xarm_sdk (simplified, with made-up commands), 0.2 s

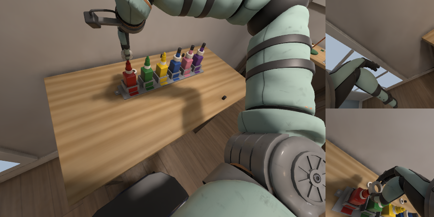R 563 -170 178, 0 0 -100, 97 -25 0, 29, tips 13 19 104, 18 60 105, 3 60 105. L 441 388 284, 0 0 -100, -95 -30 0, 81, tips 13 10 103, 18 -89 104, 3 -90 105. Base. Camera 216 -46 407, 38 -41 -83, -53 -83 17
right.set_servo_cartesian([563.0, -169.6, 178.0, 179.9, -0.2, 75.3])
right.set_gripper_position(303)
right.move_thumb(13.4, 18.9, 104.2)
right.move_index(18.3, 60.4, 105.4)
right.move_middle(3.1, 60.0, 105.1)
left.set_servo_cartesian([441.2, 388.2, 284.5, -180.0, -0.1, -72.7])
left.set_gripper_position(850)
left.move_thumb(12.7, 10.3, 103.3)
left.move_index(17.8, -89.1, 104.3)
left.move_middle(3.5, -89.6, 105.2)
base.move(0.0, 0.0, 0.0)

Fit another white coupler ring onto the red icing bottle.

right.set_servo_cartesian([563.8, -171.0, 171.7, 179.9, -0.2, 75.2])
right.set_gripper_position(146)
right.move_thumb(14.7, 36.8, 100.1)
right.move_index(17.5, 47.2, 102.2)
right.move_middle(3.3, 54.8, 103.7)
left.set_servo_cartesian([441.4, 388.3, 284.3, -180.0, -0.1, -72.7])
base.move(0.0, -0.1, 0.0)
